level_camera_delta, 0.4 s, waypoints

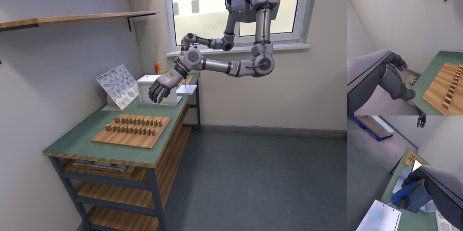R 50 400 1513, -2 100 1, -36 1 -93, 35, tips 16 20 124, 22 69 125, 5 69 125, -13 67 122, -32 64 110. L -102 323 810, -42 90 14, 72 24 65, 65, tips 15 -6 124, 24 -87 125, 5 -87 125, -14 -86 122, -36 -87 109. Base. Camera 1417, -5 47 88, 99 11 0

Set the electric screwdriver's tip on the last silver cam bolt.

R501499499500500500485t503539485i498478493m500485494r499494498l500500500 L500500500500500500499t500500500i500500500m500500500r500500500l499500499
